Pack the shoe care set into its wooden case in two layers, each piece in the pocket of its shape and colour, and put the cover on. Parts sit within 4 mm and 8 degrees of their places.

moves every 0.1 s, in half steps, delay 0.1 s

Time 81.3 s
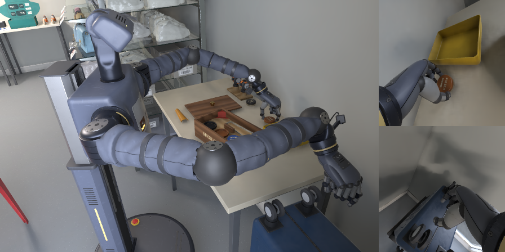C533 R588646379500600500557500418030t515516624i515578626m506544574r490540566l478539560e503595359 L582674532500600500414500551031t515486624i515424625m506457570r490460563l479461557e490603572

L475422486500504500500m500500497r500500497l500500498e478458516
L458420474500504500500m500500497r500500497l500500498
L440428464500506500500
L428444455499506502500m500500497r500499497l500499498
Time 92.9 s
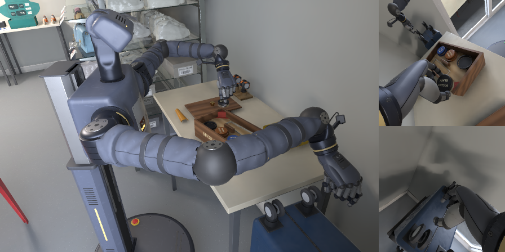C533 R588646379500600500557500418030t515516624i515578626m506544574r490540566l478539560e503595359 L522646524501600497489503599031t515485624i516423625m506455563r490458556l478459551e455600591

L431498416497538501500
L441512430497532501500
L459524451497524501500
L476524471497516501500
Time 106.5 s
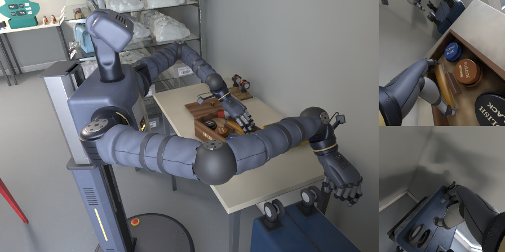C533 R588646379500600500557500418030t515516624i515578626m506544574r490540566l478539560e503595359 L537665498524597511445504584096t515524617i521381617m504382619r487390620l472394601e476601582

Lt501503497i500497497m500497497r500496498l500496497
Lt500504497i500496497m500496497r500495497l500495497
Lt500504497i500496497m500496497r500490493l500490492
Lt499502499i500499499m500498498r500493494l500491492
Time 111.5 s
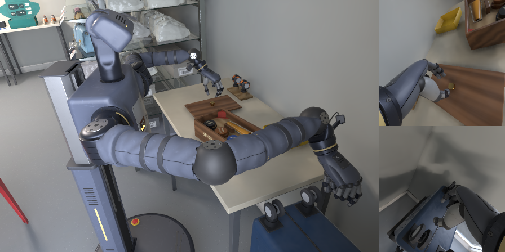C533 R588646379500600500557500418030t515516624i515578626m506544574r490540566l478539560e503595359 L516661578500600500409500541036t515479624i524428625m506427625r490460566l478461560e416615591

L497562501
L498548499500500500500
L498530499
L500516500
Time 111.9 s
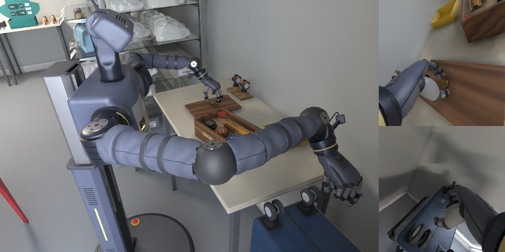C533 R588646379500600500557500418030t515516624i515578626m506544574r490540566l478539560e503595359 L516674578499600500409499541036t515479624i524428625m506427625r490460566l478461560e417614591

hold
hold
hold
Lt500495500i500505500m500505500
hold
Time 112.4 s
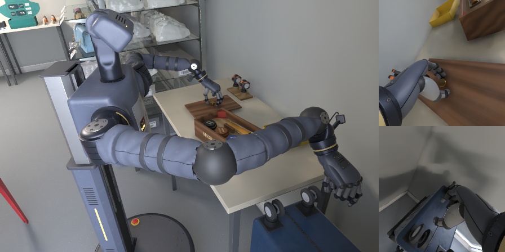C533 R588646379500600500557500418030t515516624i515578626m506544574r490540566l478539560e503595359 L516675578500600500409500540036t515479624i524428625m506428625r490460566l478461560e417614591

Lt500495500i500505500m500505500
Lt500496500i500505500m500505500
Lt500496500i500505500m500505500
Lt500496500i500505500m500505500
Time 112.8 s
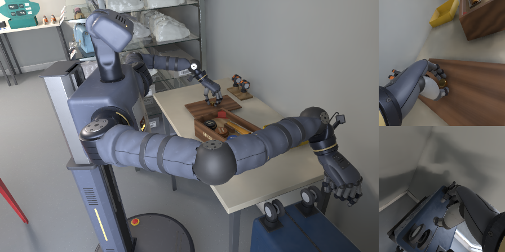C533 R588646379500600500557500418030t515516624i515578626m506544574r490540566l478539560e503595359 L516675578500600500409500541023t515473624i524435625m506434625r490460566l478461560e417614591

Lt500496500i500505500m500505500
Lt500501500i500505500m500505500
Lt500495499i500502499m500502499l500500499
Lt501487496i499505498m500504497r500500497l501500497
Lt502479493i498507497m500507496
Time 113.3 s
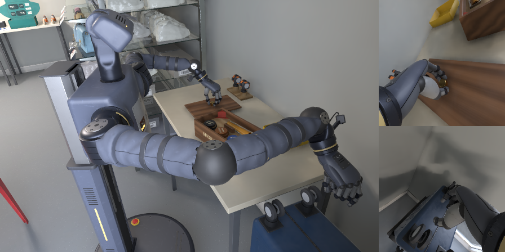C533 R588646379500600500557500418030t515516624i515578626m506544574r490540566l478539560e503595359 L516675578500600501409500541018t515472625i524439626m506438625r490460566l478461559e417614591

Lt502479493i498508497r500500497
Li498510497m500509497r500500497l501500497
hold
L500496500r500500497
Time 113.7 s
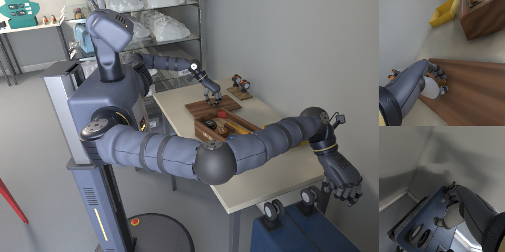C533 R588646379500600500557500418030t515516624i515578626m506544574r490540566l478539560e503595359 L516675578500600500409500541016t515470624i523439625m506438625r490460561l479461555e417614591

L500492500m499509496r500500497l500500498
L501480498e496506499
L499466497500502500500r500499497l500499498e494508498
L499448496500510500500e500502500
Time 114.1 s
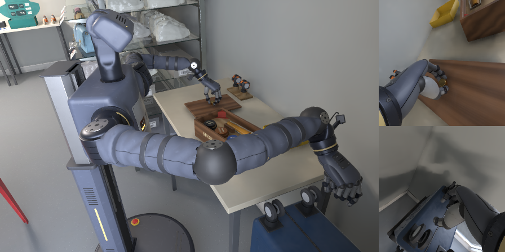C533 R588646379500600500557500418030t515516624i515578626m506544574r490540566l478539560e503595359 L516671578500600500409500541016t515469624i523439626m506438625r491460559l479461553e416615591

L501428490500520500500e512502502
L505418478500530500500r499499499l500499499
L506418464500534500500
L507426446500536500500
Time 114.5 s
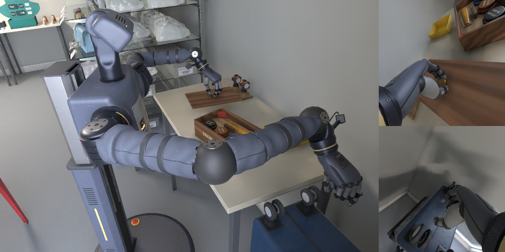C533 R588646379500600500557500418030t515516624i515578626m506544574r490540566l478539560e503595359 L516655573500600500419500558016t515469624i523439626m506438625r490459557l479459552e420614591

L508436431500536500500r500499499l500499499
L509448421500536500500
L511460415500536500500
L512470411497536501500
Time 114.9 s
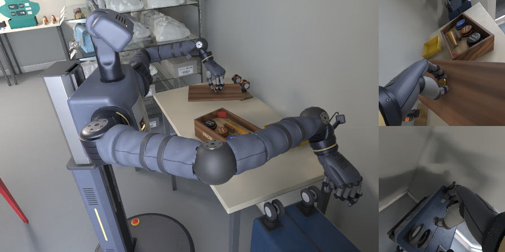C533 R588646379500600500557500418030t515516624i515578626m506544574r490540566l478539560e503595359 L519644557500600501438500578016t515469624i523439626m506438625r490458556l478458551e430609593

L513480410497536501500
L512486407500536500500
L512492407500536500500
L512496407498536499500
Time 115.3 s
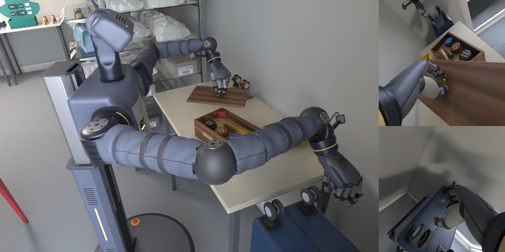C533 R588646379500600500557500418030t515516624i515578626m506544574r490540566l478539560e503595359 L522641536500600501462499593016t515469624i523439626m506438625r490458556l478458551e445603593

L512500407498536499500
L512506407500536500500e581470478
L512510407500536500500e583468473
L511512409498536499500e583474466
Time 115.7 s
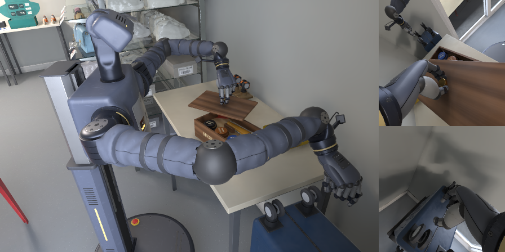C533 R588646379500600500557500418030t515516624i515578626m506544574r490540566l478539560e503595359 L525643516500600501489499599016t515469624i523439626m506438625r490458556l478458551e463597588

L510516411498536499500e586476457
L509518421500532500500
L507514439500524500500
L504510461498516499500
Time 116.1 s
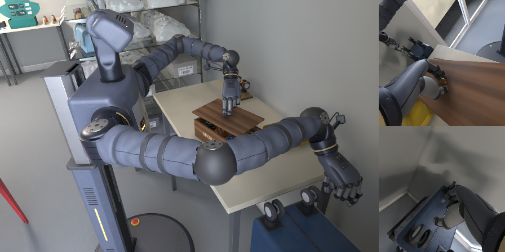C533 R588646379500600500557500418030t515516624i515578626m506544574r490540566l478539560e503595359 L527647499499600500513500599016t515469624i523439626m506438625r490458556l478458551e480593579

L502504482498508499500
L499500496t501482494r500499500
hold
hold
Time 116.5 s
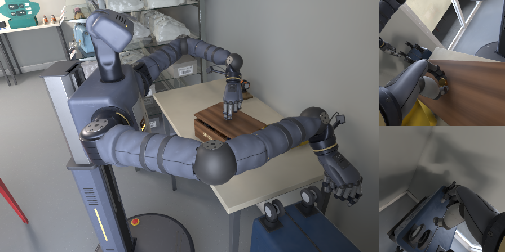C533 R588646379500600500557500418030t515516624i515578626m506544574r490540566l478539560e503595359 L527648496499600500517500599016t515469624i523439626m506438625r490457556l478458551e482594578

hold
L498500499498504499500
L498502499496506499500
L498508499
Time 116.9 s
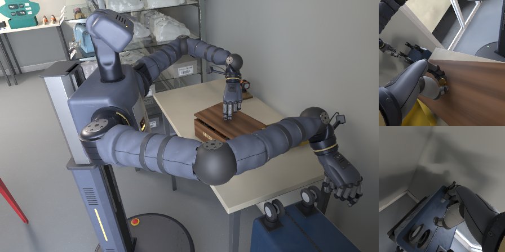C533 R588646379500600500557500418030t515516624i515578626m506544574r490540566l478539560e503595359 L527648496500600498519502598016t515469624i523439626m506438625r490457556l478458551e482594578

L500514500
L500516500
L500514500
L498510499
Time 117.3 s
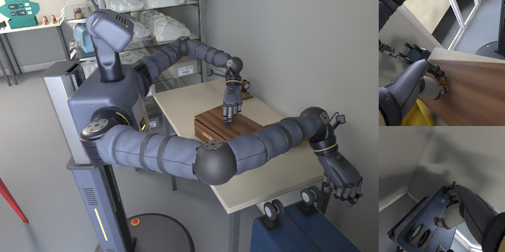C533 R588646379500600500557500418030t515516624i515578626m506544574r490540566l478539560e503595359 L527652496500600498519502598016t515469624i523439626m506438625r490457556l478458551e482596578

L498506499
hold
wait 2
L500498500t500491497i499505498m500505498
Lt499500500i500501500m500501500
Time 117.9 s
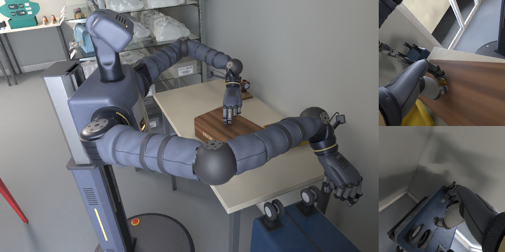C533 R588646379500600500557500418030t515516624i515578626m506544574r490540566l478539560e503595359 L527653496500600498519502598016t515470624i523439626m506438625r490457556l478458551e482596578

Lt500501500i500498500m500498500
L498498499t500502500i500497500m500497500
Lt500503500i500496500m500496500
Lt500506500i500492500m500494500r500501502l500501501
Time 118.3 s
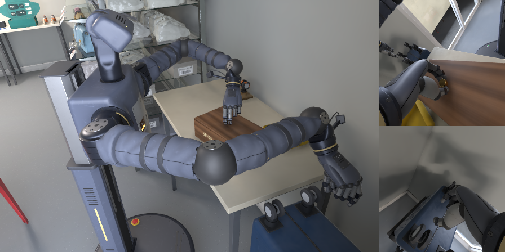C533 R588646379500600500557500418030t515516624i515578626m506544574r490540566l478539560e503595359 L527653496500600498519502598021t515473624i523436626m506436625r490457556l478458551e482596578

Li500494500m500494500r500502504l501503503
Lt500502500r500501503l501502505
Lm501498500r500501506l500501503
Ll500500502
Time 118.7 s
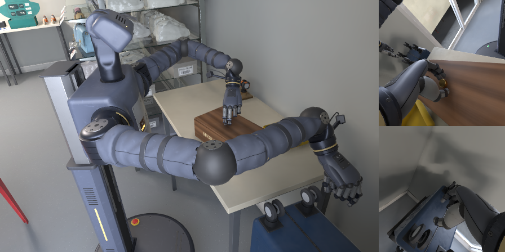C533 R588646379500600500557500418030t515516624i515578626m506544574r490540566l478539560e503595359 L527653496500600498519502598032t514477624i524430626m506430625r490459560l479461555e482596578

L500490500r500501505l500500502
L500474500r500500502
L498456506r500500502l500500502
L494438513l500500502e485476506
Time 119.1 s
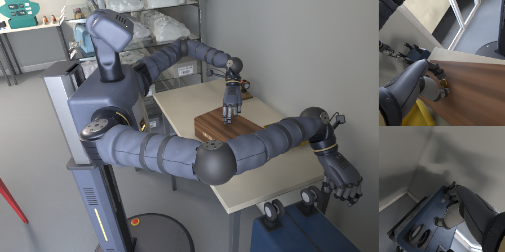C533 R588646379500600500557500418030t515516624i515578626m506544574r490540566l478539560e503595359 L527649496500600498519502598032t515476624i524430626m507430625r490459565l479461557e482595578

L486428523e478474510
L481426534l500500502e467482518
L477432545
L474438554
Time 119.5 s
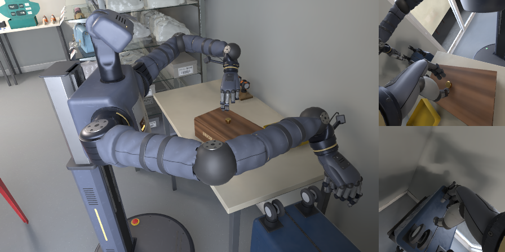C533 R588646379500600500557500418030t515516624i515578626m506544574r490540566l478539560e503595359 L524634502500600498519502598032t515476624i524430626m507430625r490459566l478461559e475591582

L472452554
L477468543
L484484529l501500500
L492494516
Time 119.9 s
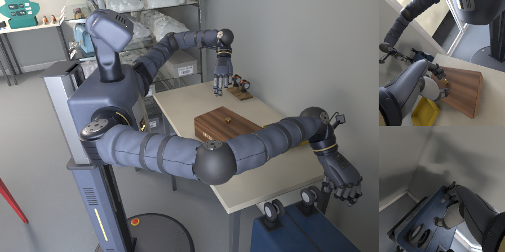C533 R588646379500600500557500418030t515516624i515578626m506544574r490540566l478539560e503595359 L518625513500600498519502598032t515476624i524430626m507430625r490459566l478461560e467592586

hold
hold
L500500500
hold
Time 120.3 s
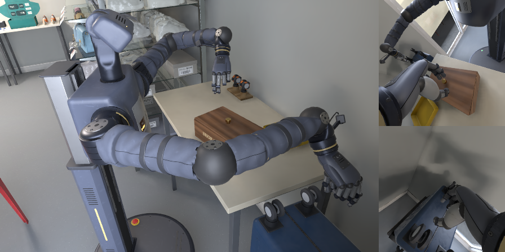C533 R588646379500600500557500418030t515516624i515578626m506544574r490540566l478539560e503595359 L518624514500600498519502598032t515476624i524430626m507430625r490459566l479461560e466592586

hold
hold
hold
hold
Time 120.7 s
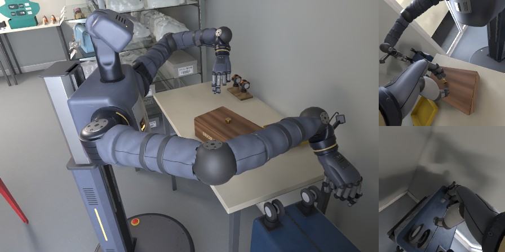C533 R588646379500600500557500418030t515516624i515578626m506544574r490540566l478539560e503595359 L518624514500600498519502598032t515476624i524430626m507430625r490459566l479461560e466592586

hold
hold
hold
hold
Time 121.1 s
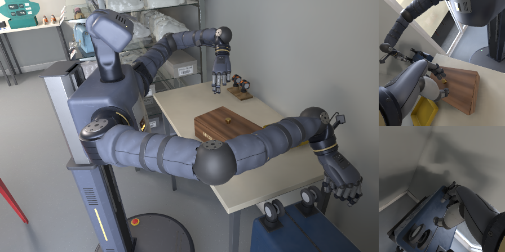C533 R588646379500600500557500418030t515516624i515578626m506544574r490540566l478539560e503595359 L518624514500600498519502598032t515476624i524430626m507430625r490459566l479461560e466592586

done
